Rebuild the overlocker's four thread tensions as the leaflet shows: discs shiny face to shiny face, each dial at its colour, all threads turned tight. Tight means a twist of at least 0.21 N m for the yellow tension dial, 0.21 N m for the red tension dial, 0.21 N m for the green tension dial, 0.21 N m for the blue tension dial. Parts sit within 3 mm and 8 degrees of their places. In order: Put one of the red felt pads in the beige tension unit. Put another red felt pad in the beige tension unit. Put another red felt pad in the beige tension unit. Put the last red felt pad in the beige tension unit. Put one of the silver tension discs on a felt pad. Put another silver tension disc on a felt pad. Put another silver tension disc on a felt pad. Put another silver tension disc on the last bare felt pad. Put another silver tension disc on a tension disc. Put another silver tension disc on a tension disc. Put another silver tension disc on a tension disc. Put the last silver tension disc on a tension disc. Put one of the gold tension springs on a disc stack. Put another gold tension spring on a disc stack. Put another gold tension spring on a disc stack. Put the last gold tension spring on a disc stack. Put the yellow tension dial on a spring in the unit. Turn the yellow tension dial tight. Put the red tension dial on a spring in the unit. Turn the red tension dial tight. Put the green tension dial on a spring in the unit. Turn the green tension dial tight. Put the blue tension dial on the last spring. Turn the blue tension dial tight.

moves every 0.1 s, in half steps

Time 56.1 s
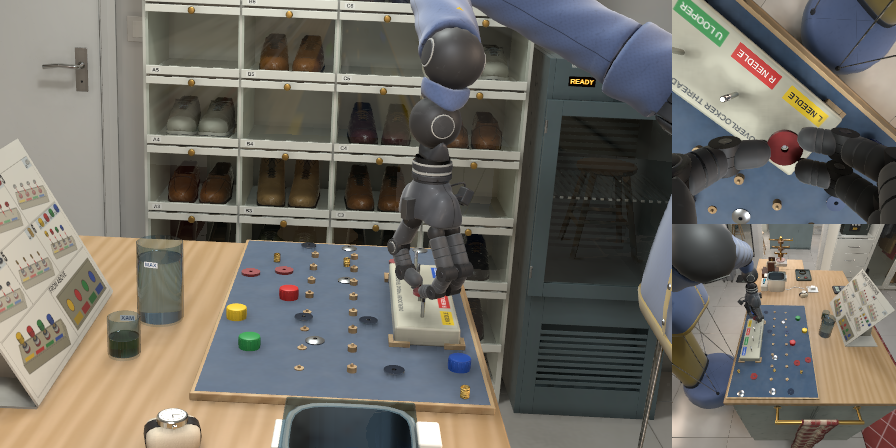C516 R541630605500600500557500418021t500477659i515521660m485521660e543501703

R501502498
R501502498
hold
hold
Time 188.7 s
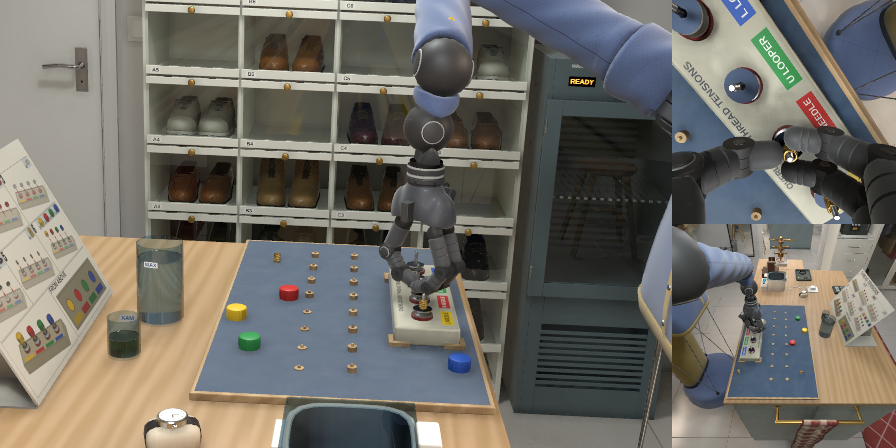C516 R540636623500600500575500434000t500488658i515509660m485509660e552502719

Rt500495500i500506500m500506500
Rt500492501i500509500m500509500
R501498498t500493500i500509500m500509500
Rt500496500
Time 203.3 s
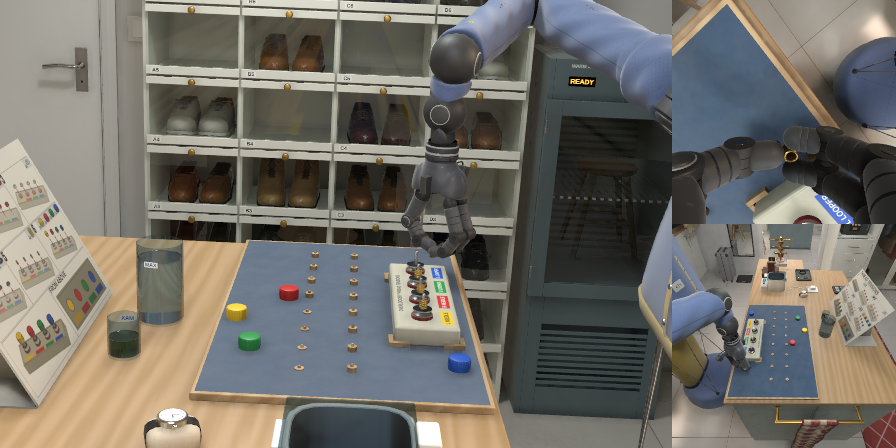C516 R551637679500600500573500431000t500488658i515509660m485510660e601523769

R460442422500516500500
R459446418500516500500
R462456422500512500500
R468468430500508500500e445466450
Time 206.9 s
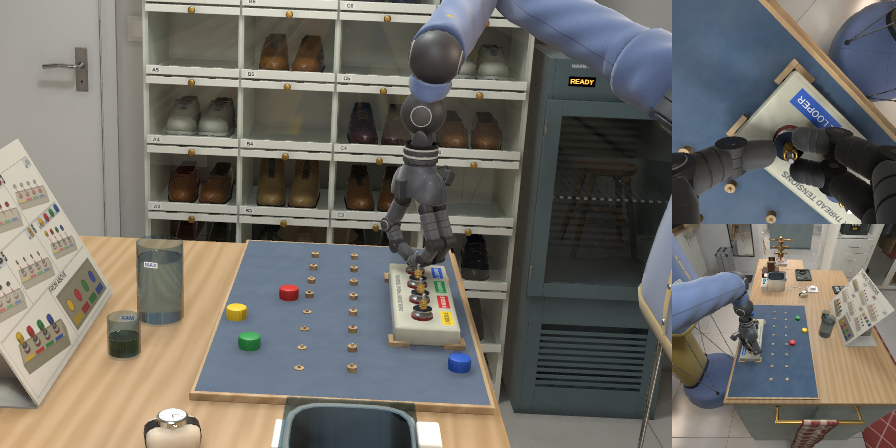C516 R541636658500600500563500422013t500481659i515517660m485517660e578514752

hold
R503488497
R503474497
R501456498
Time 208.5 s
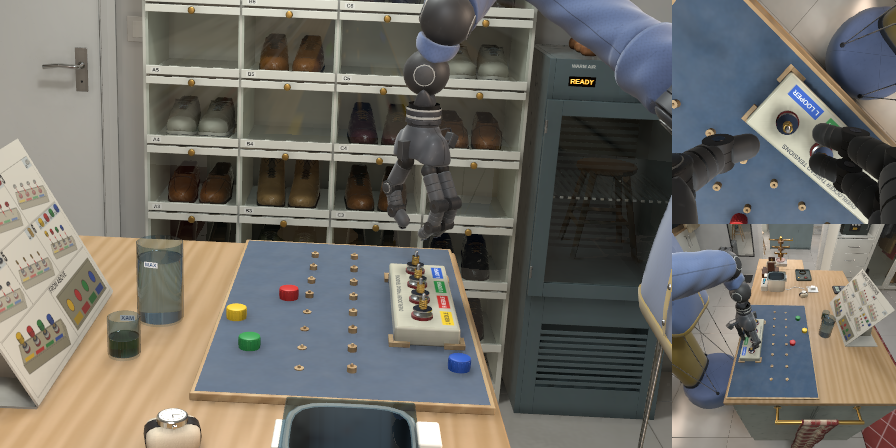C516 R541619658500600500563500422067t500456676i515546677m485546677e586501751

Rt500444507i500553506m500554506
Rt500468498m500532498
Rt500484496i500515497m500515497
hold
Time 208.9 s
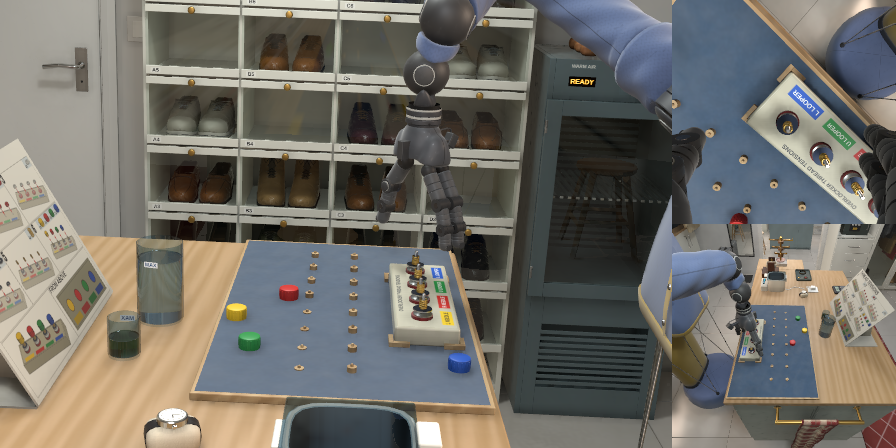C516 R541619658500600500563500422152t500411677i515588679m485589679e585501751

Rt500495499
hold
R496492495500498500500t500509500i500492500m500492500
R488486489500494500500t500513500i500488500m500488500
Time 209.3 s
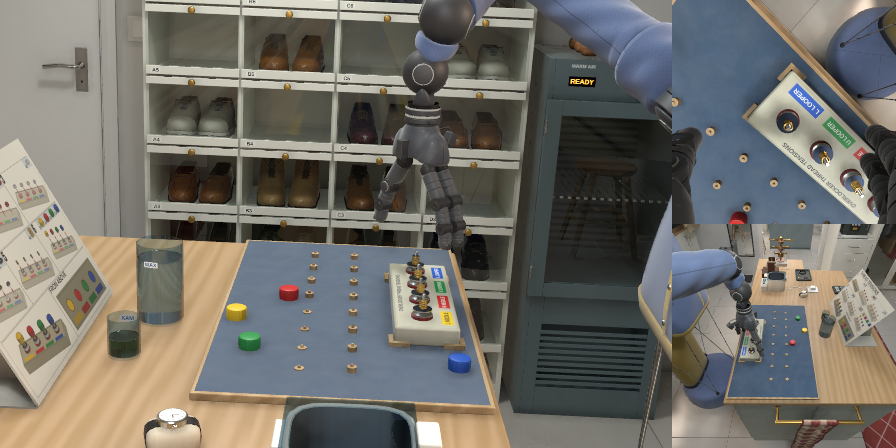C516 R540618658500600500564500423151t500412678i515585679m485586679e585501751

R480486483500490500500i500489500m500489500
R473490479500486500500t500509499i500490499m500490499
R466492477500484500500t500507500i500489500m500490500
R466494477500484500500t500507500i500489500m500489500
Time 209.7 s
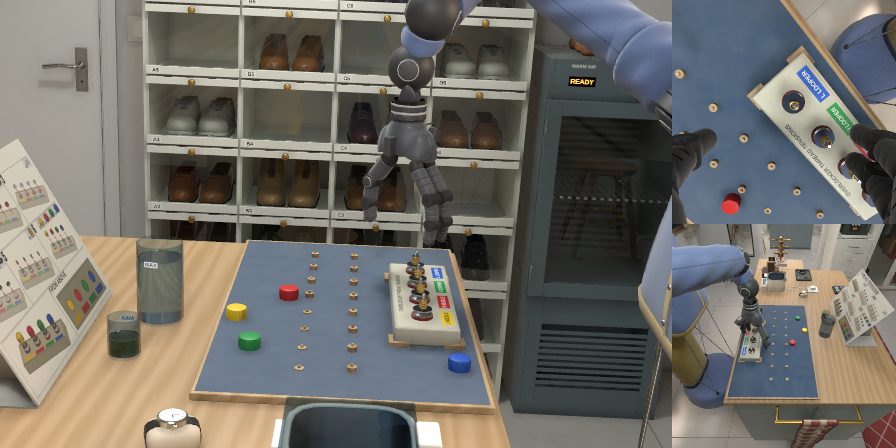C516 R533616654500600500572500430124t500425677i515571678m485572678e581499746

R468496476500482500500t500506500i500488500m500489500e476492476
R468498476501482502500t500507500i500489500m500489500
R468498476501482502500t500507500i500489500m500489500
R468500478500480500500t500508500i500488500m500489500
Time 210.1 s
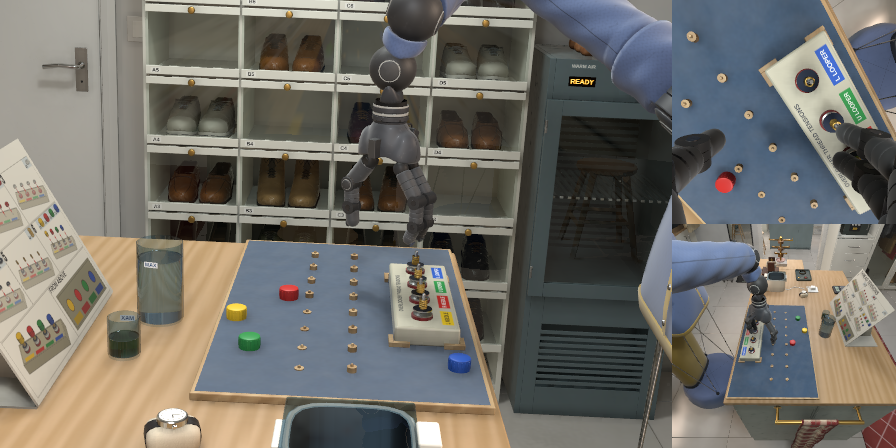C516 R526617649500600500581500441103t500433677i515558678m485559678e575497740

R468500478500480500500t500508500i500488500m500489500
R468500476501480502500t500509500i500488500m500489500
R468500476501478502500t500509500i500488500m500488500
R468500476498478501500t500509500i500488500m500488500e479498477
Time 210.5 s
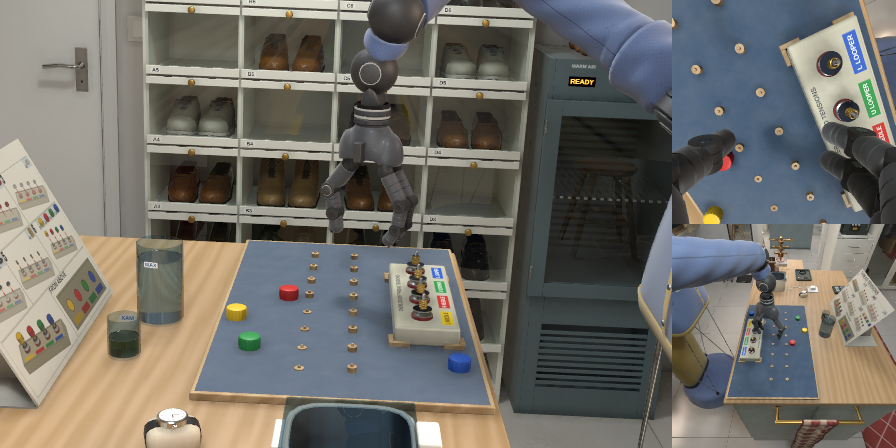C516 R518617645500600500589500455080t500443677i515544678m485546678e569497734

R468502476498478501500t500509500i500488500m500488500
R468502476501478502500t500509500i500488500m500488500
R468504478501478502500t500511500i500494500m500488500
R468504476500476500500t500512500i500494500m500494500
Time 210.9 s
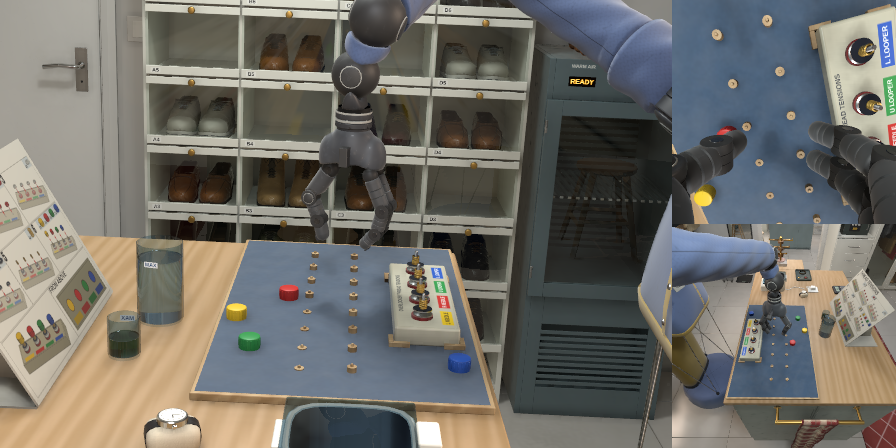C516 R511619640500600500596500470055t500454677i515532678m485532678e563496728

R466502479500476500500t500512500i500496500m500495500
R468502476501476502500t500513500
R468504476499476502500t500502499m500497499
R468504476498478501500t500502499i500497499m500497499e480502475
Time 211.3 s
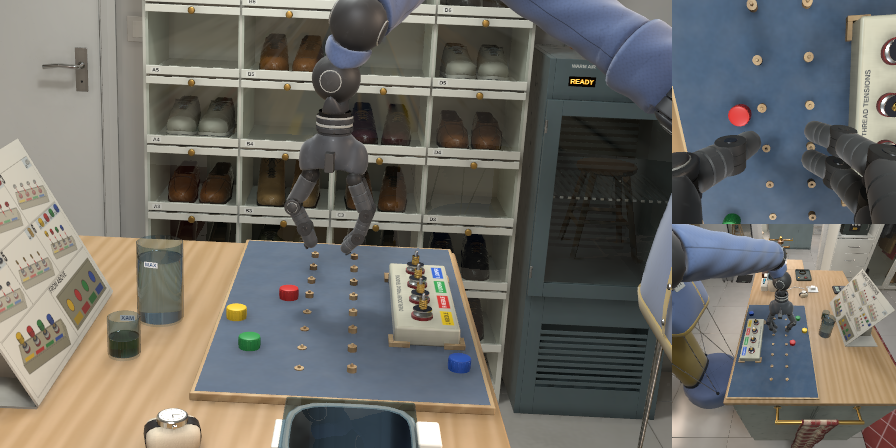C516 R503620636500600500599500488041t500465677i515529678m485529678e558496722

R468504478500478500500t500502500i500499500m500499500
R468504478501476502500t500506500i500498500m500498500
R468506476501476502500i500499500
R468504476501478502500i500501500m500501500
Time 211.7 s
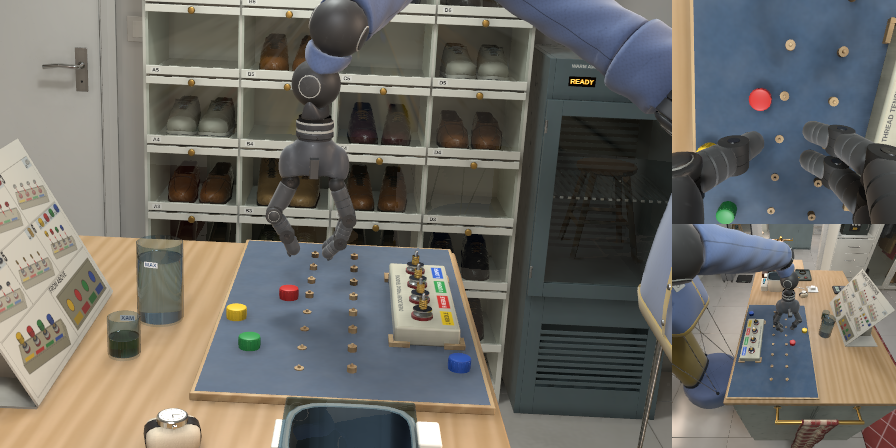C516 R495622631500600501600500506035t500470677i515527678m485527678e553496715

R468504476500478500500t500501500
R468506478498478501500
R468508478498480501500
R468508478501480502500e480502468
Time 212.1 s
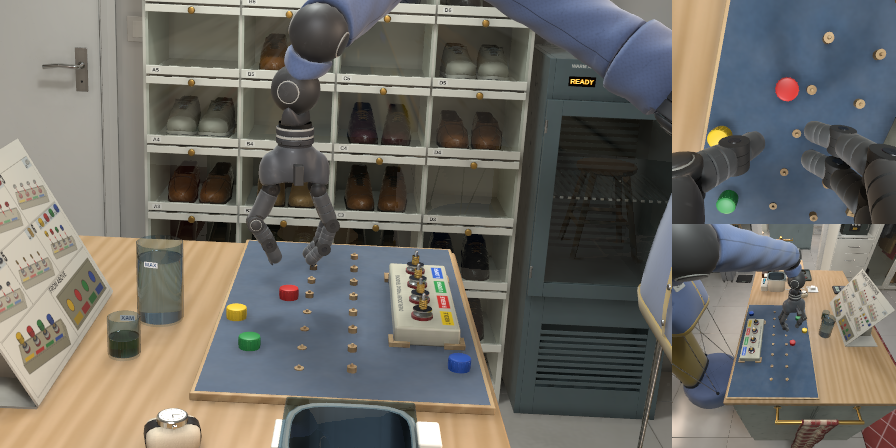C516 R488624627501600500598499522036t500470676i515529678m485528678e549497709

R468506478501480502500
R470506476501480502500
R470508478500482500500
R468508478500482500500
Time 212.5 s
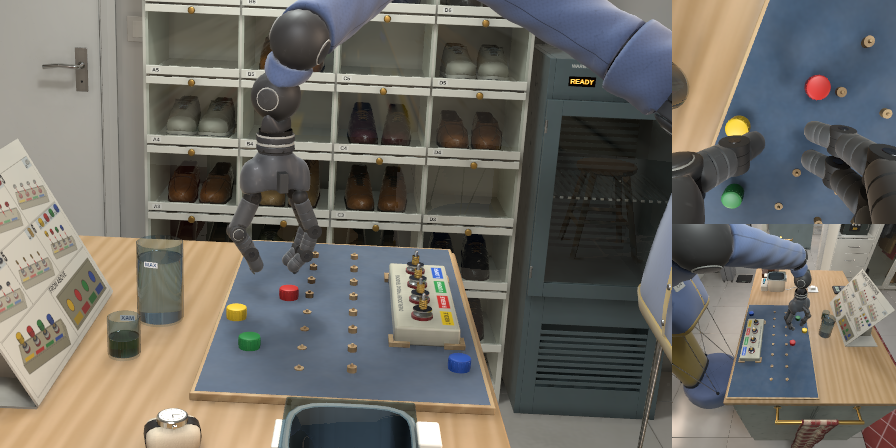C516 R481626622501600500593499536036t500470676i515529678m485528678e544497701

R468510478499482502500
R470512478499484502500
R471514480500486500500
R471514480500486500500
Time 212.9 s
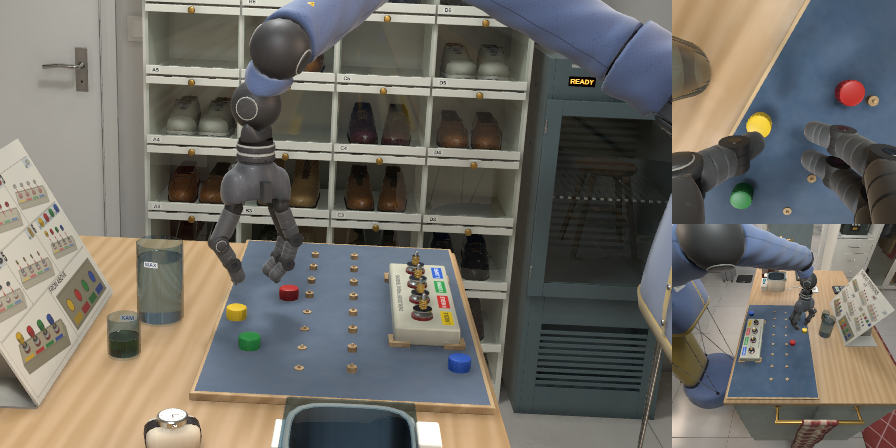C516 R473629618501600500588499547036t500470676i515529678m485528678e540499695

R471516480501490502500
R473518481
R478520482e482518474
R486520488e486516481
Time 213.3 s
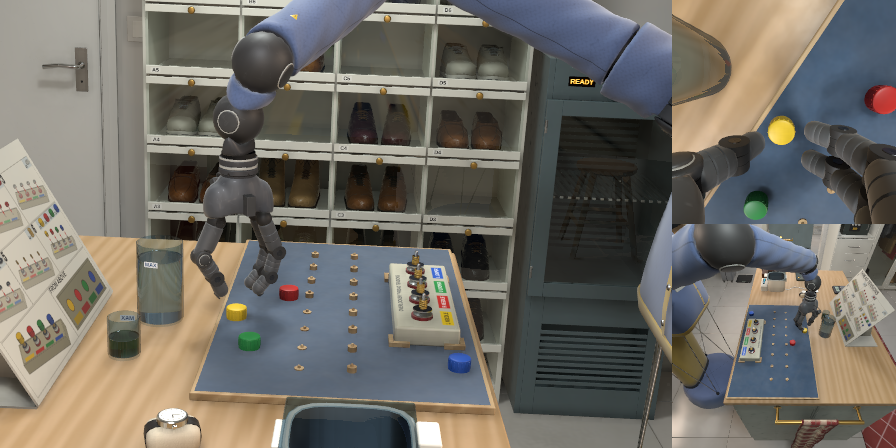C516 R468634615501600500587499550036t500470677i515529678m485528678e536502689

R494516493
hold
R501498498
hold
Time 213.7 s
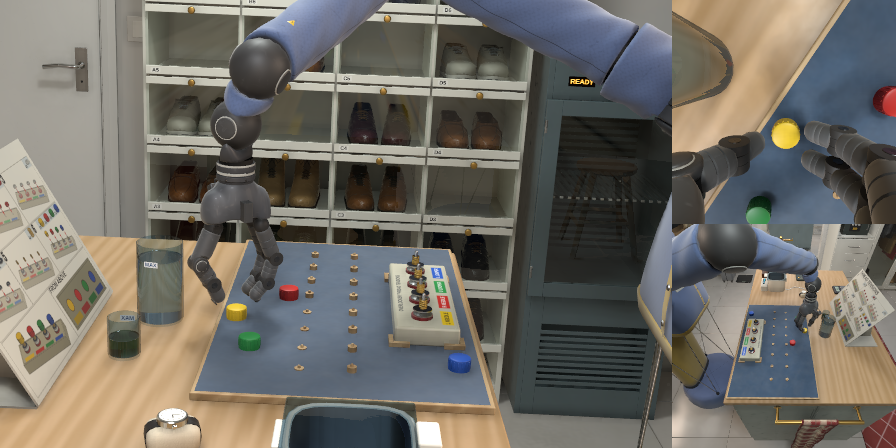C516 R467635614500600500587500550036t500470677i515529678m485528678e535503688

hold
R501508498
R501518498
R502524499
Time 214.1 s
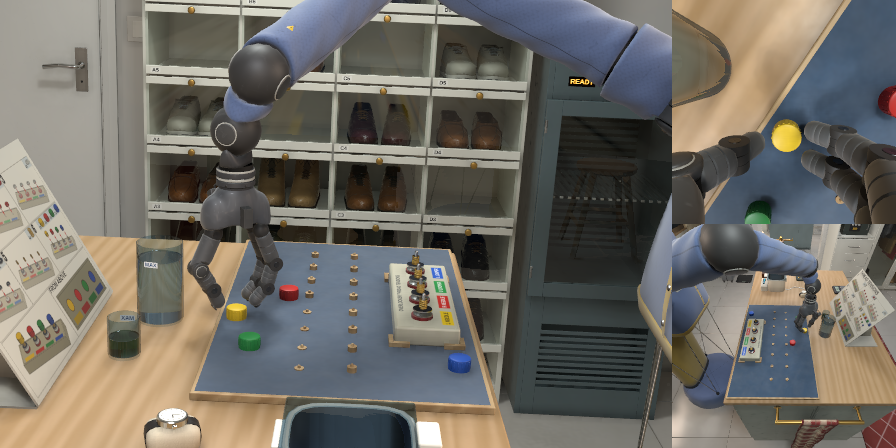C516 R467638614500600500587500550036t500470677i515529678m485528678e534504687

R502522499
R501516498
R501508498
hold
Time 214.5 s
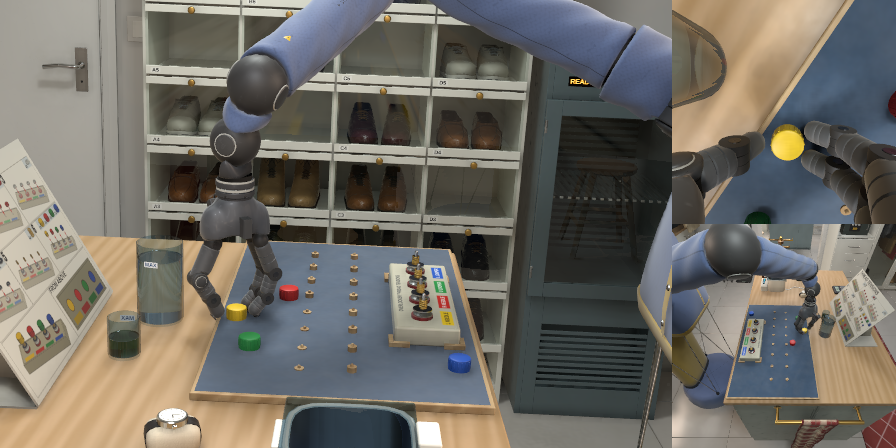C516 R467642614500600500587500550036t500470677i515529678m485528678e533507687

R502500499
Rt500504500i500496500m500496500
Rt500505500i500495500m500495500
Ri500495500
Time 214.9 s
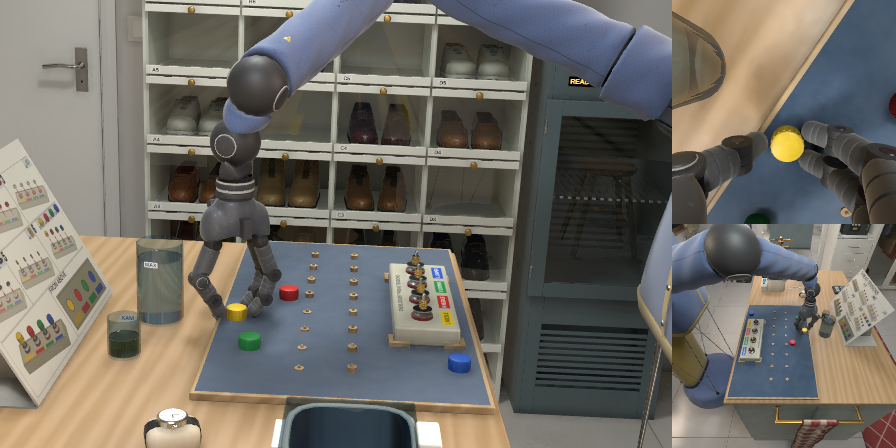C516 R467642614500600500587500550029t500474676i515525678m485525678e533507688

Rt500505500i500495500m500495500
Rt500505500i500495500m500495500
Rt500499500i500495500m500499500
Rt500503499i500498499m500497499
Rt500511496i500493497m500492497
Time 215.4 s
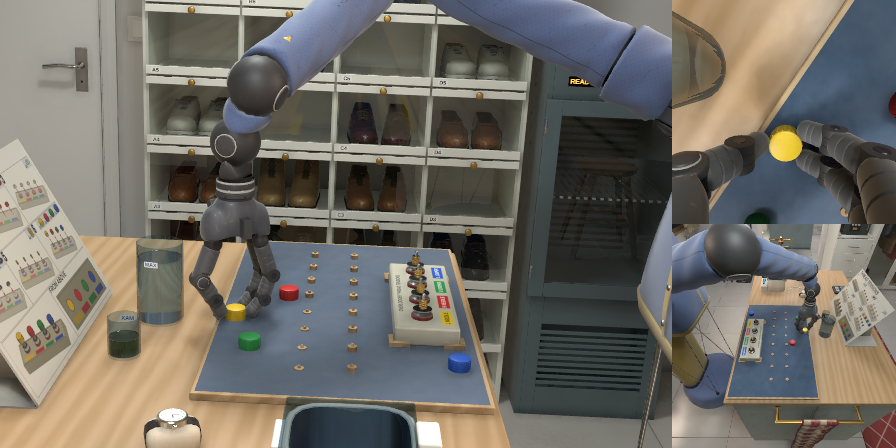C516 R467642614500600500587500550025t500474677i515521678m485523678e533507688

Rt500519493i500489496m500487496
Rt500515495i500491497m500490497
Ri500490497m500489497
hold
Rm500488496
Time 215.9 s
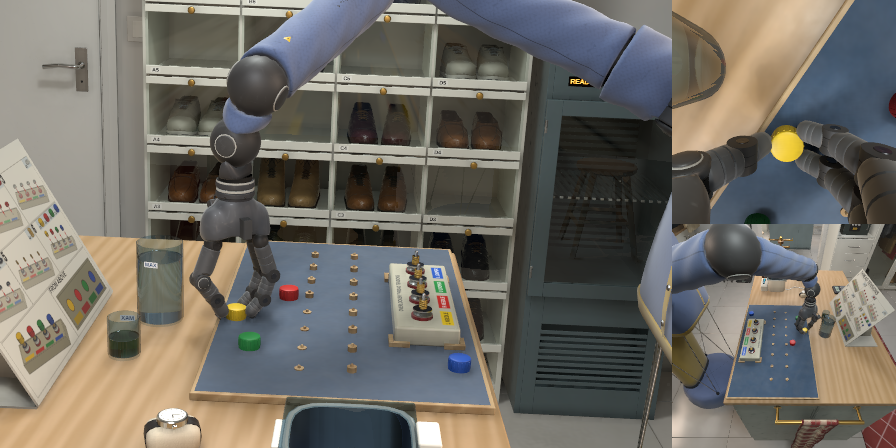C516 R467642614500600500587500550022t500477676i515521678m485523678e533507688

hold
hold
R501486498500498500500
R503474497500496500500t500514495
R514462498500490500500i500489497m500487496
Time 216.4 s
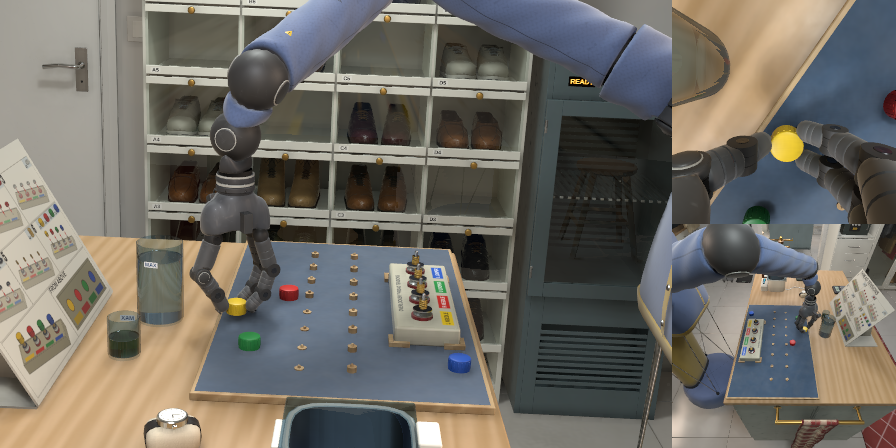C516 R467639614500600500586500552022t500477676i515521678m485522678e534506688

R526452496500478500500t500515494i500489496
R550444493500462500500i500488496e528450508
R574444490500450500500m500487495
R589450490500440500500t500517494i500487496m500486495
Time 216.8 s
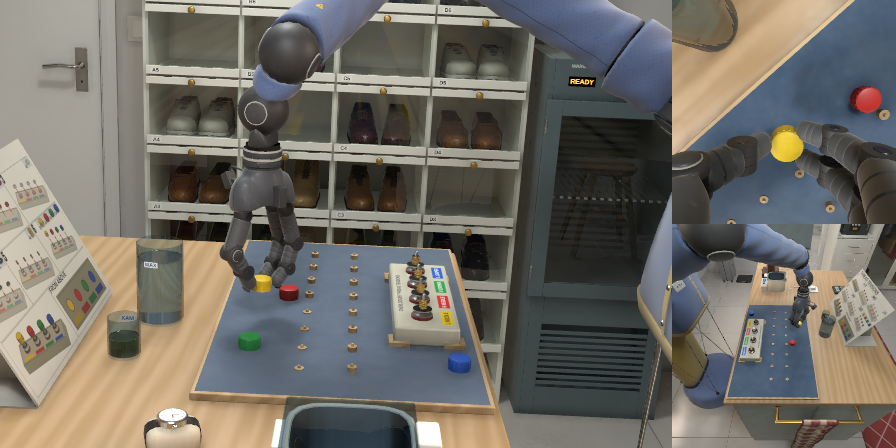C516 R479628613499600500566501575022t500478676i515521678m485522678e540495690

R595460488499432498500t500518493i500486495m500484494
R599468489501426498500e537450512
R601472488501424498500e538450507
R603474488499422498500e536456510
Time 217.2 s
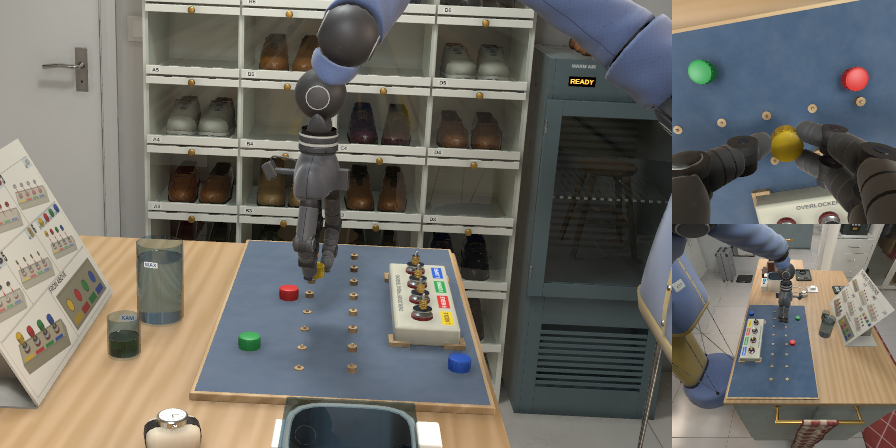C516 R500621611499600500516500599021t500478676i515521678m485522678e549483693

R603476488499424498500
R603480488499426498500
R603484488501430496500
R603486488501436496500e526470505
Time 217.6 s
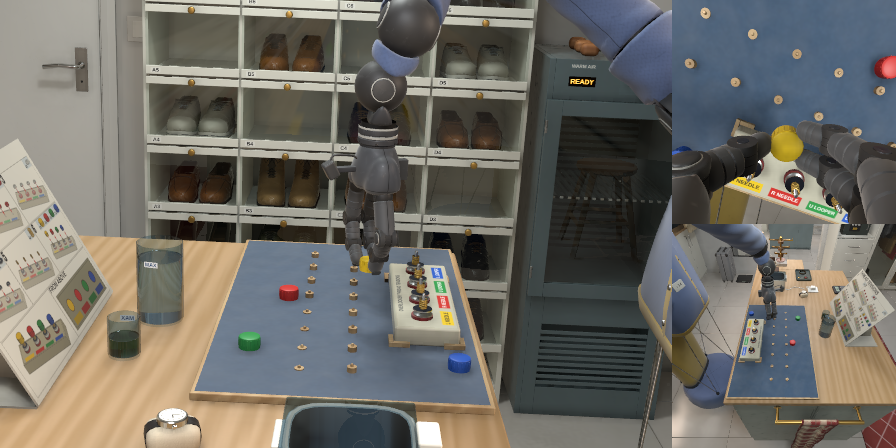C516 R522618609499600500463499593021t500478676i515521678m485522678e557475696

R602490486499444498500e526472503
R595492488499458498500e520482504
R581496490499476498500e512492505
R558502491499490498500
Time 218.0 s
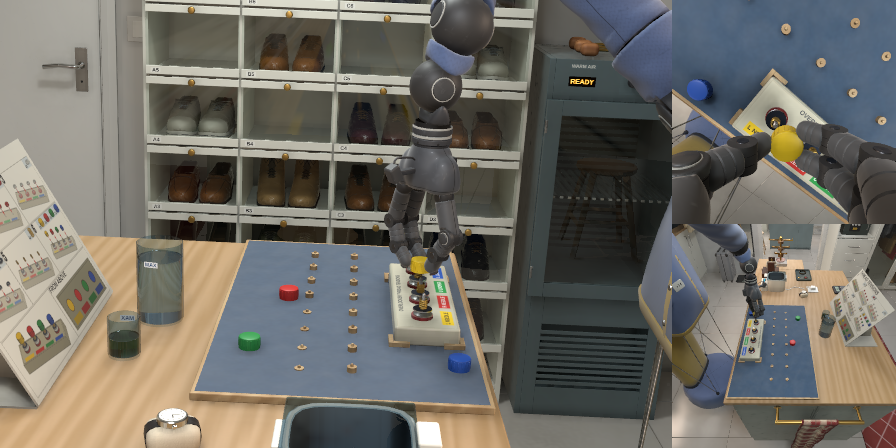C516 R541617607499600500440499580021t500478676i515521678m485522678e562469695

R536504493
R515504495
R505500496
hold
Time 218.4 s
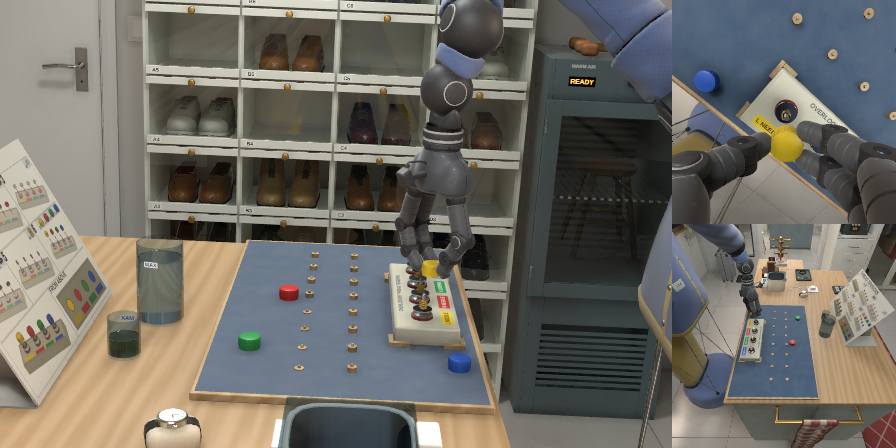C516 R544617606500600500440500580021t500478676i515521678m485522678e561470695

hold
R496502493
R488510489
R488516487
R490518488
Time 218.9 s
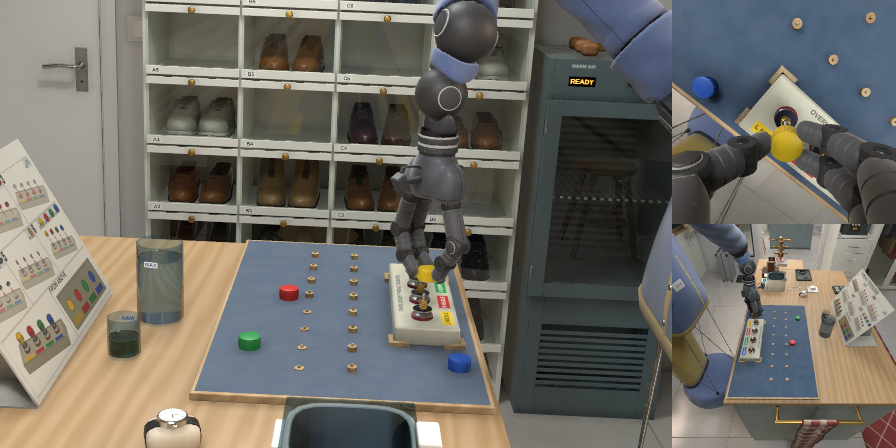C516 R542620605500600500440500580021t500478676i515521678m485522678e559471693

R496518493
R499516496
R501512496
R501506498
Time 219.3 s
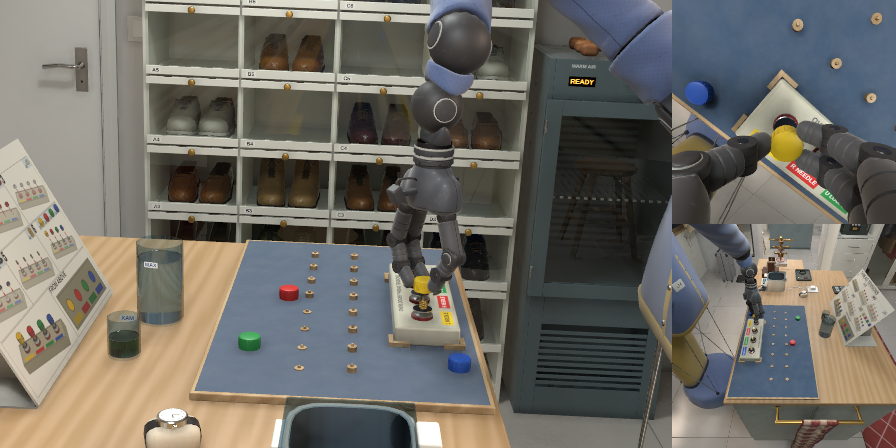C516 R541624604500600500440500580021t500478676i515521678m485522678e555474692

R501504498
R503504497
R503508497e494504495
R501508498
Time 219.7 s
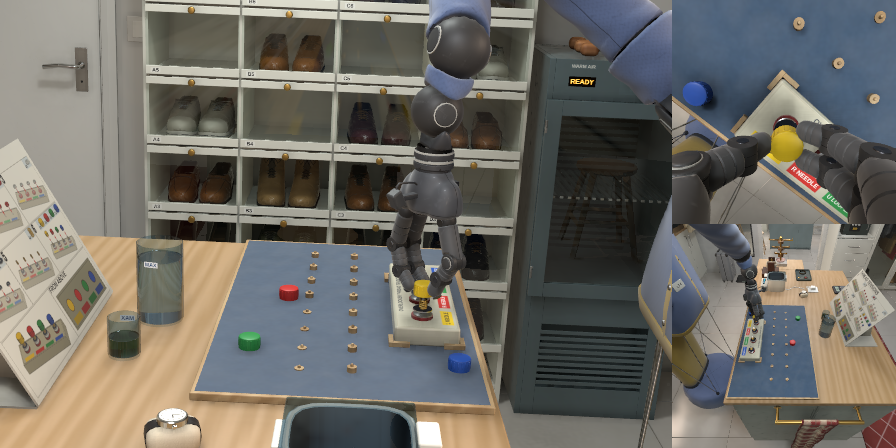C516 R541625604500600500440500580021t500478676i515521678m485522678e555475691

R501504498
hold
hold
R501500498500522500500
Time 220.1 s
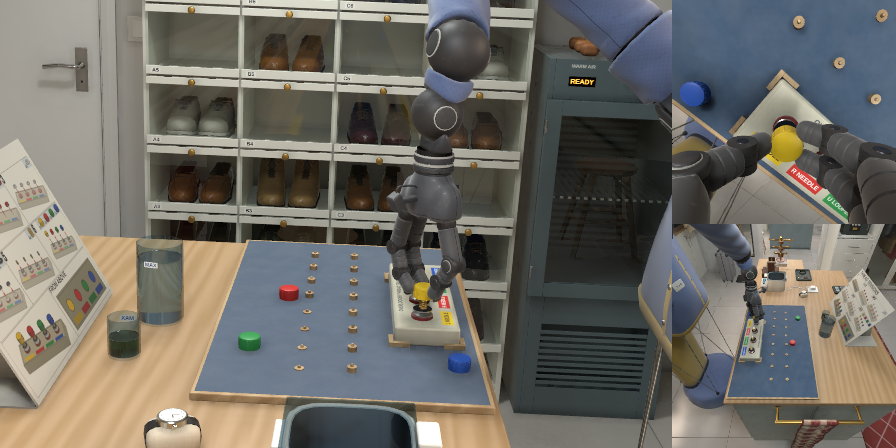C516 R541626604500600500440500580021t500478676i515521678m485522678e554475690

R501500498500546500500
R499498496500568500500e496512507
R499498496500586500500
R499498496501594502500e495514510
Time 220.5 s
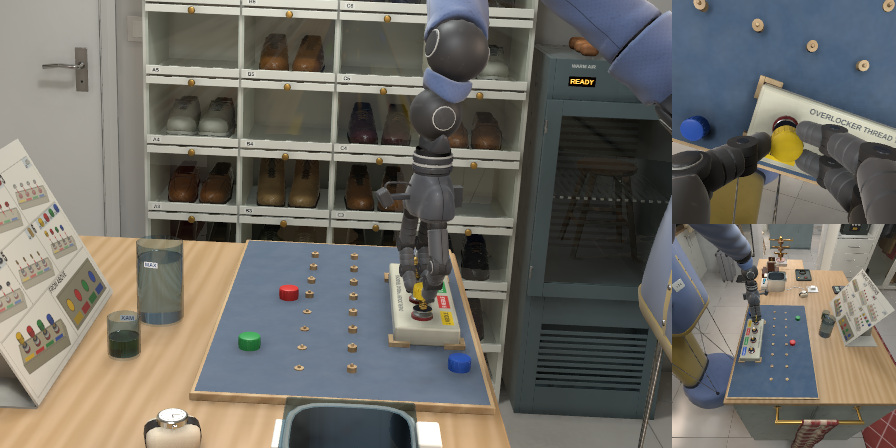C516 R541626604500600500483500599021t500478676i515521678m485522678e553477692

R499498496501596502500
R499498496500596500500e495512510
R499500498500594500500
R499500498501594502500
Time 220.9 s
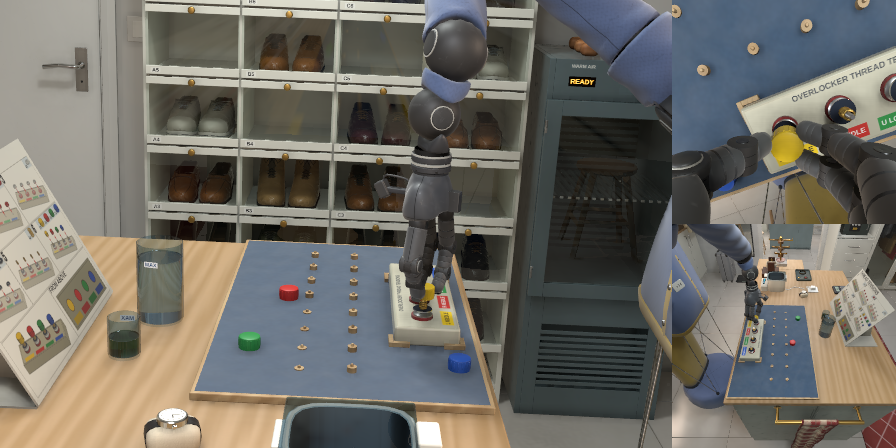C516 R540626604500600500551500586021t500478676i515521678m485522678e552479693

R499498498501596502500e495514512
R499498498500596500500
R501498498500596500500e497512511
R501500498501596502500
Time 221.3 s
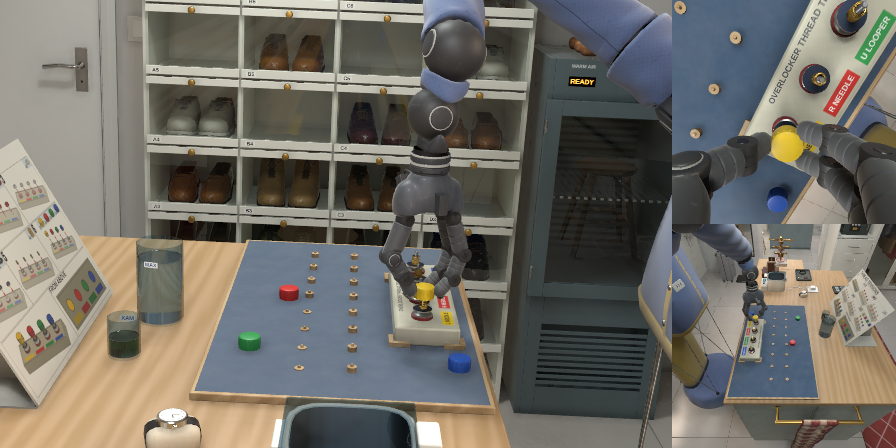C516 R540626604501600500595500531021t500478676i515521678m485522678e551481695

R501500498501596502500e495514510
R501498498501596502500
R501498498500594500500e495514512
R501500498500594500500
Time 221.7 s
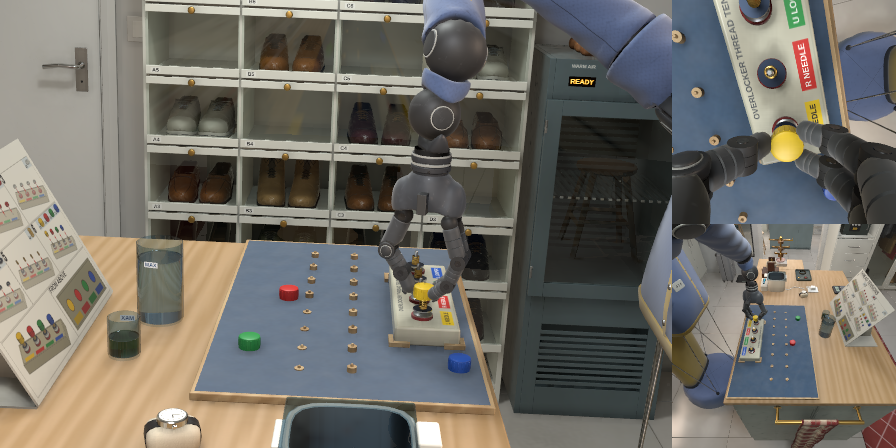C516 R540626605500600500592500462021t500478676i515521678m485522678e550483697

R501498498501596502500e497514509
R501498498501596502500
R501500498501596502500e497512509
R501500498500596500500
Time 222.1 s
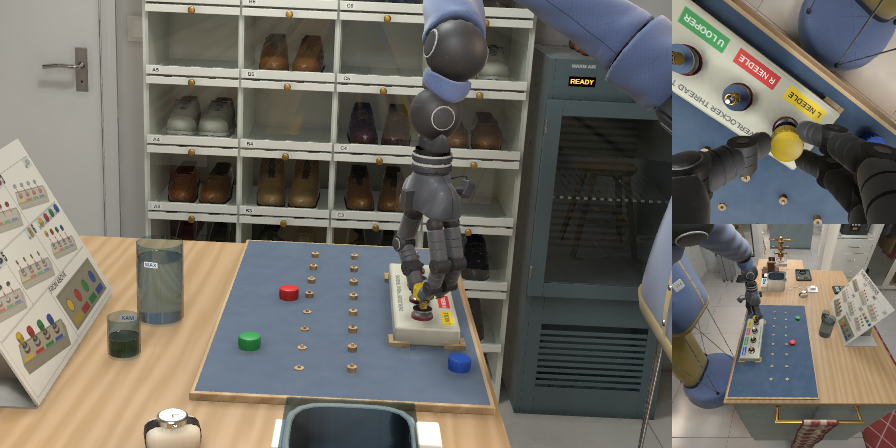C516 R541626605500600500545500411021t500478676i515521678m485522678e550485698

R501498496500594500500e496512507
R501498496501594502500
R501500496501596502500e495512506
R501500496500596500500
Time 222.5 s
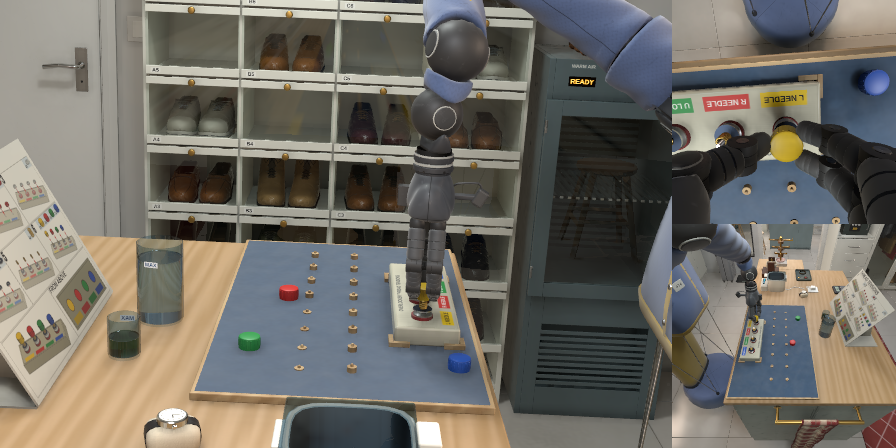C516 R541626605500600500476500403021t500477676i515520677m485522677e549487699

R501498496500596500500e496512507
R501498496501596502500
R501500496501594502500e495512506
R501500496500570500500
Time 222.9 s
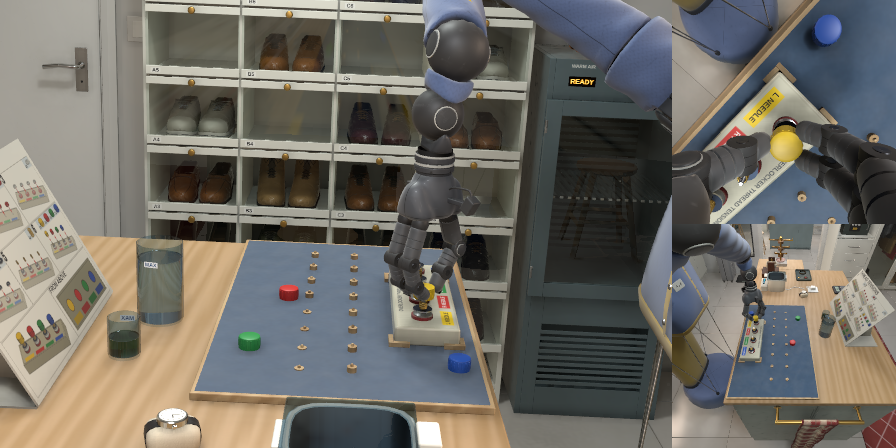C516 R541626605500600500419500442021t500477676i515520677m485521677e548489700

R501498498500534500500
hold
hold
Rt500518493i500488496m500486496
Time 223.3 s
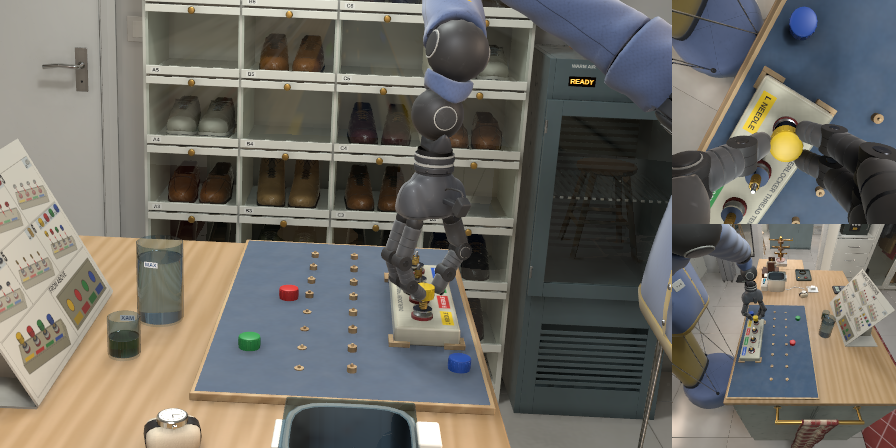C516 R541626605500600500411500455021t500477676i515520677m485522677e548490700

R499500498500496500500t500509497i500494498m500493498
R499500498500494500500t500499500i500500501m500500501
R499498498502494499500t500498500i500502500m500502500
R501500498502494499500t500498500i500503500m500503500
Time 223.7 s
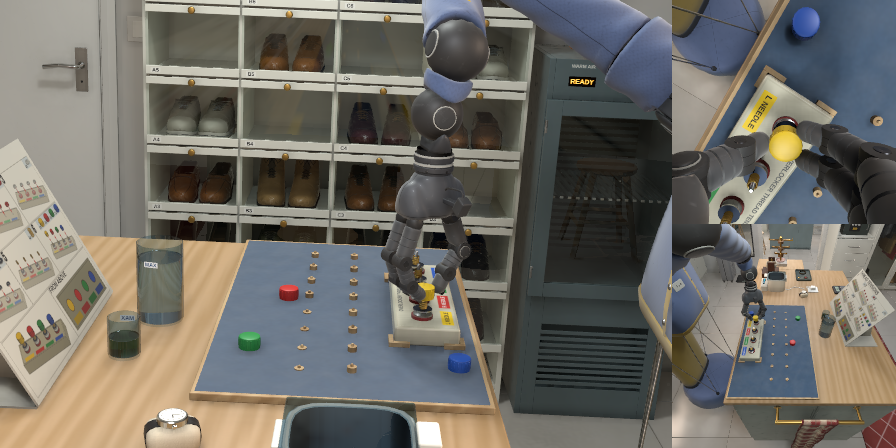C516 R541626605500600500412500452025t500475677i515521678m485522678e548490700

R501500498500486500500t500497499i500504499m500504499
R502498499500472500500t500496500i500506500m500505500
R502498499500444500500t500496500e505494503
R502498499500418500500
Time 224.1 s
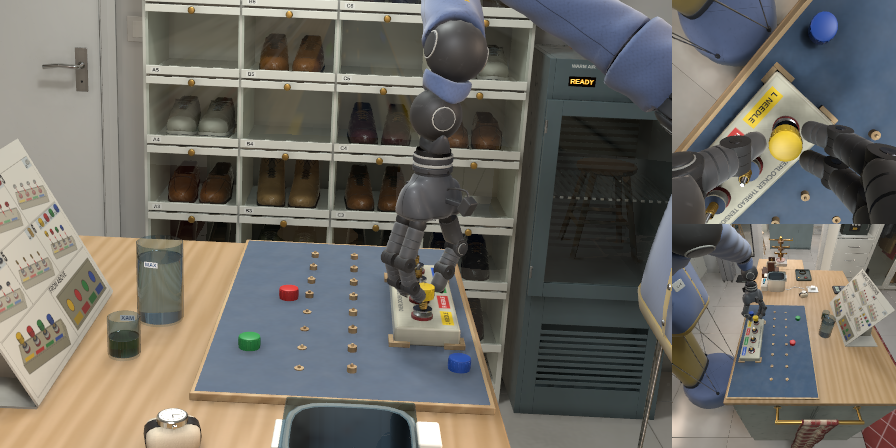C516 R541627605500600500426500432033t500471676i515527678m485527678e548489700

R499496498500408500500t500499500e505494503
R499496498500406500500
R499498498500404500500e504492501
R499498498500404500500
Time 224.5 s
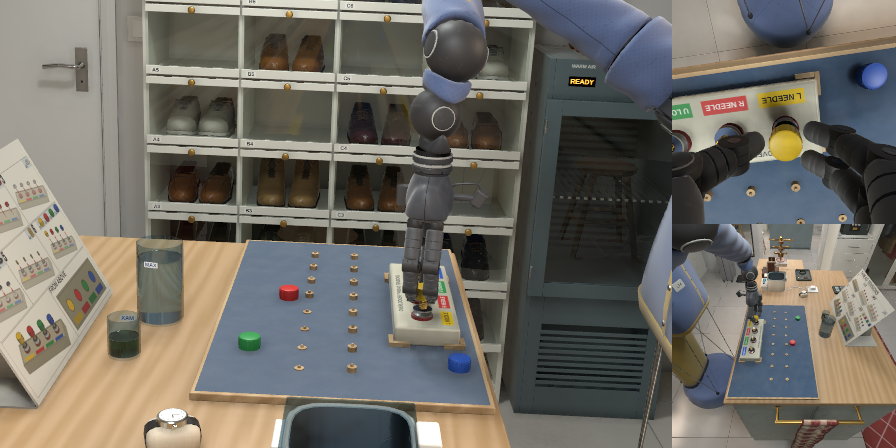C516 R541627605500600500488500401035t500470676i515528678m485528678e549487699

R499498498500404500500e504492499
R499498498500404500500
R499496496500404500500e504492499
R501498496499406498500
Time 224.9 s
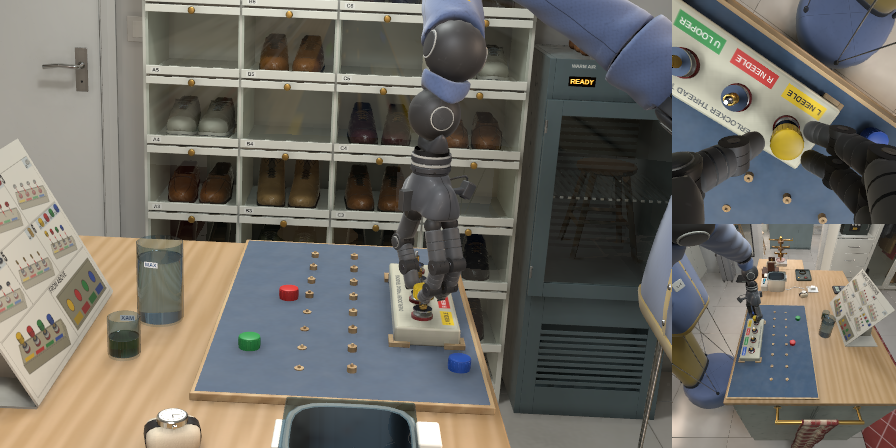C516 R540626605500600500557500418035t500470676i515528678m485528678e550485698

R501498496500406500500e503494497
R501498498500404500500
R503496497500404500500e505490496
R503498495500404500500
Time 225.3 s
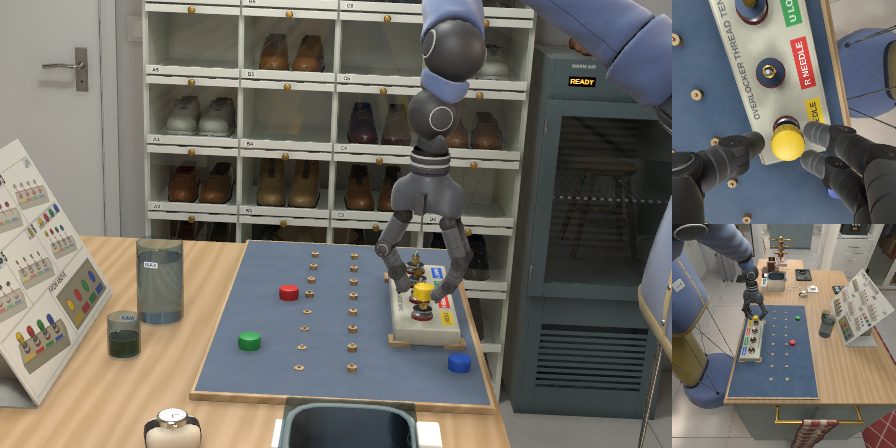C516 R540626604500600500597500475035t500470676i515528678m485528678e550483696

R503498495500404500500e505492494
R501498496500406500500
R503496495500406500500e505492496
R503498497499404498500
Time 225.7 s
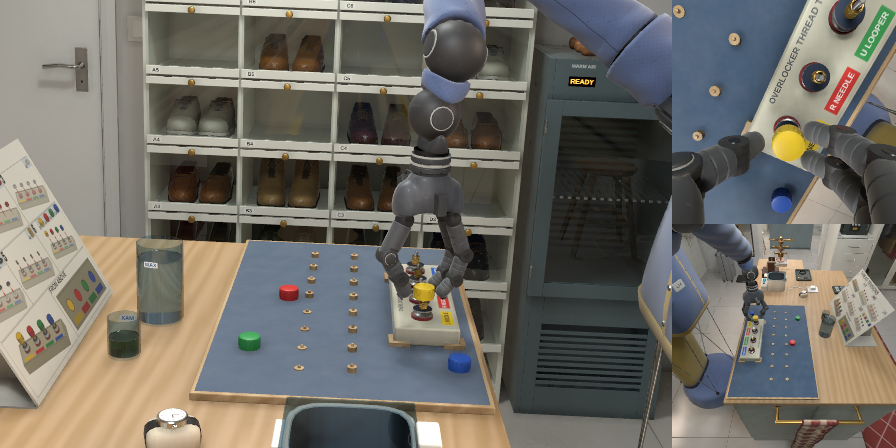C516 R540626604500600500589500545035t500470676i515528678m485528678e551481694

R503498497499404498500e503492497
R503498497500406500500
R505496496500406500500e505490496
R505498496500404500500
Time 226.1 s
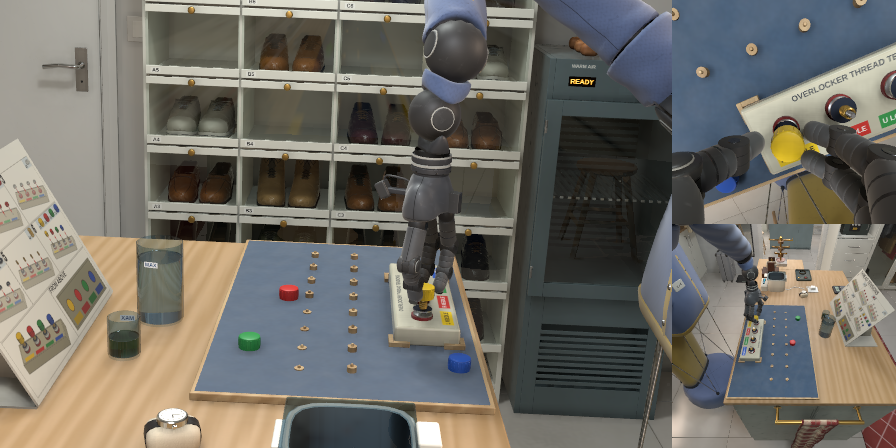C516 R540626604500600500538500593035t500470676i515528678m485528678e552478692

R503498497500404500500e506492498
R504498499500404500500
R504498499499406498500e504492501
R504496499499406498500
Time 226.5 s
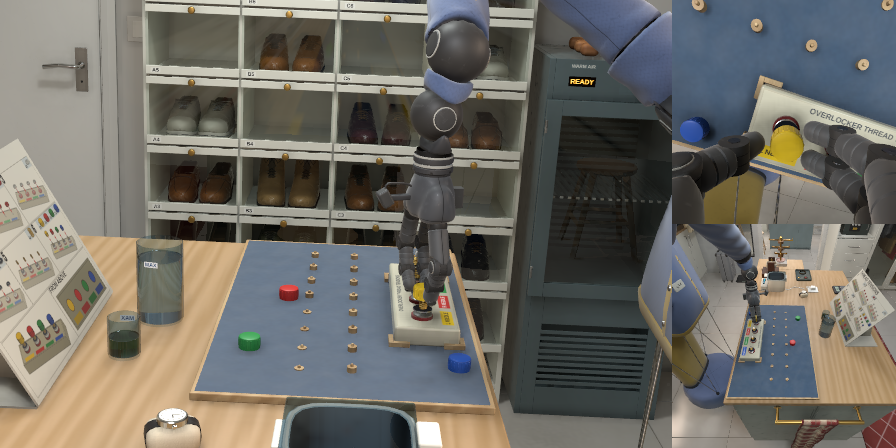C516 R541626604500600500467500594035t500470676i515528678m485528678e553476691

R504496499500404500500e506492498
R504498499500404500500e506492498
R502498499500404500500
R502498499499406498500e504494501
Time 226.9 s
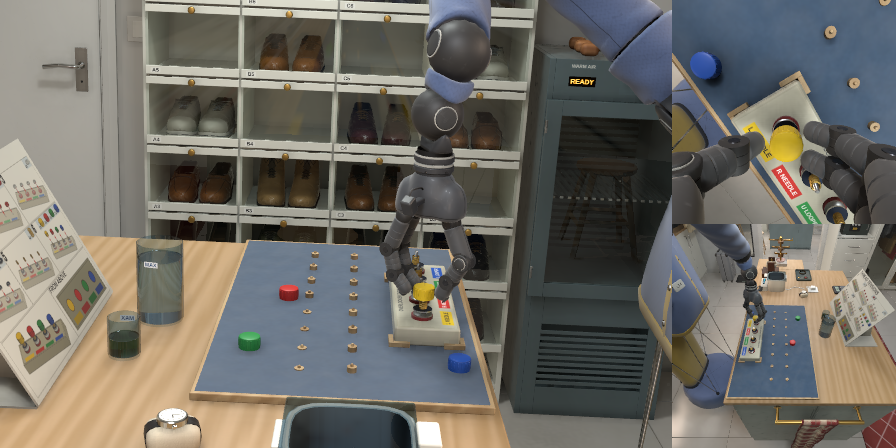C516 R541626604500600500413500549035t500470676i515528678m485528678e555474690

R502498501499406498500
R502498499500424500500t500504500i500496500m500496500e504494501
R502498499500460500500
R501496498500486500500t500504500m500496500
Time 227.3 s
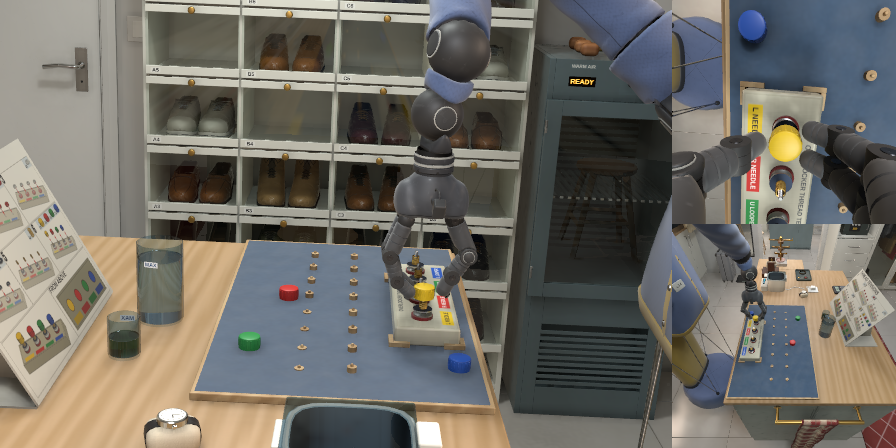C516 R541626604500600500400500498030t500472676i515525678m485526678e556472689

R501498498500500500500t500504500i500496500m500496500
R501498498500510500500t500504500i500496500m500496500
R503498497500520500500t500499500i500496500m500496500
R503498497501542502500t500501500i500501500m500499500e497504505
